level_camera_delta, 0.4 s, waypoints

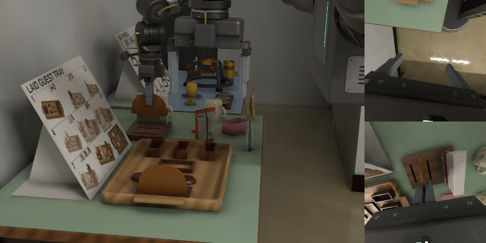R -94 435 1791, -1 100 0, 15 0 99, 4. L 48 222 1012, 0 100 0, 97 0 -25, 110. Base. Camera 546, 0 27 96, 100 -2 0

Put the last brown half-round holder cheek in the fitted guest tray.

R521484335500500501496 L500500500 B500500500
